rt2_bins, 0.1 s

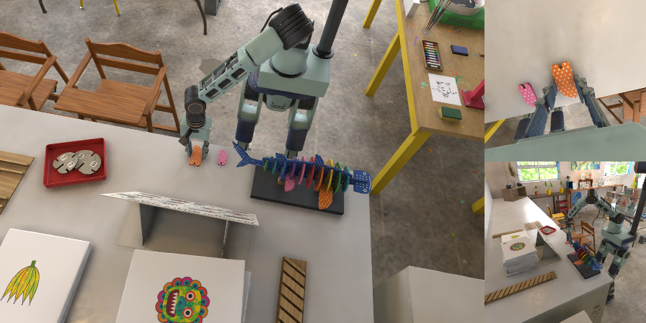R 405 -281 22, 0 0 -100, -2 -100 0, 41. Base. Camera 1120 -94 1100, -55 -1 -83, -15 98 9

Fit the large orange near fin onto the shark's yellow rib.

0 128 128 131 128 128 128 199 128 128 128
